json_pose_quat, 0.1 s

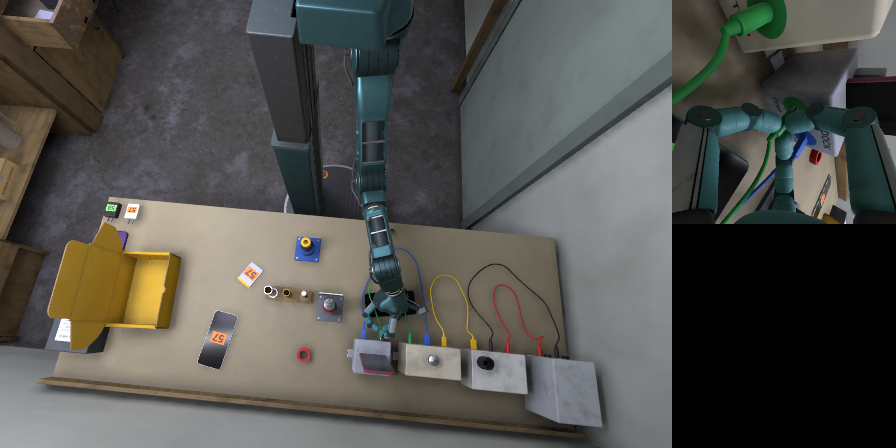R 201 -591 42, -12 -80 -58, -72 -33 61, 8, tips 0 -12 136, 9 5 136, -12 7 136. Base. Camera 55 -591 1072, -2 30 -95, 99 11 1
{"arm": {"position": [0.201, -0.591, 0.042], "rotation": [0.439, 0.807, -0.374, 0.127], "gripper": 0.008, "thumb": [0.000, -0.012, 0.136], "index": [0.009, 0.005, 0.136], "middle": [-0.012, 0.007, 0.136]}, "base": [0.000, 0.000, 0.000]}

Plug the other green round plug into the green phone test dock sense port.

{"arm": {"position": [0.201, -0.593, 0.044], "gripper": 0.000, "thumb": [0.000, -0.006, 0.132], "index": [0.007, 0.004, 0.135], "middle": [-0.004, -0.001, 0.128]}}
